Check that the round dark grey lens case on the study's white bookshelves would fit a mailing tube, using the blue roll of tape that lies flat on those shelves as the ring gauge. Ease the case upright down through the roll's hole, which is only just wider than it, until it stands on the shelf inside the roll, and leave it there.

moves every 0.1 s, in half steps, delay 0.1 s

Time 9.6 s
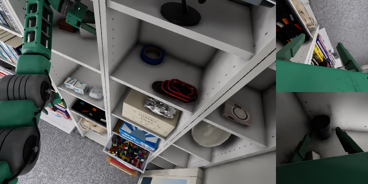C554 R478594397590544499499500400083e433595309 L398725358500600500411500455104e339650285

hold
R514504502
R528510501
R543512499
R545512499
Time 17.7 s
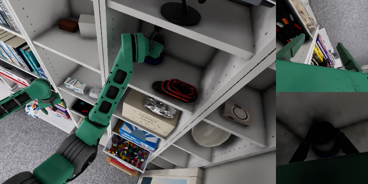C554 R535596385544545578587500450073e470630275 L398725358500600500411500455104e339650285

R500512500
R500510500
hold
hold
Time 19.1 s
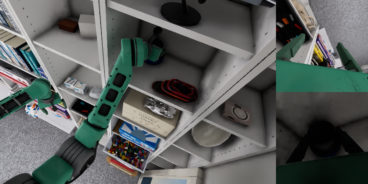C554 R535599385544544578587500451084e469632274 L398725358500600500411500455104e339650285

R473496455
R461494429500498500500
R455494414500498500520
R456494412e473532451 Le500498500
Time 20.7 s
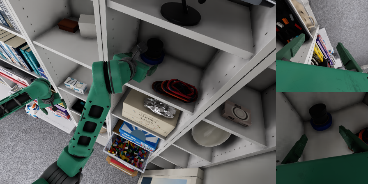C554 R520597357544544578587500451104e459641257 L398725358500600500411500455104e339650285

hold
hold
hold
hold
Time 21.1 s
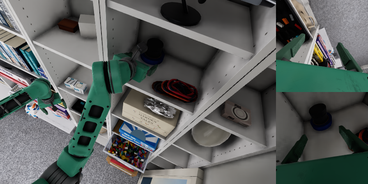C554 R520597357544544578587500451104e459641257 L398725358500600500411500455104e339650285

done
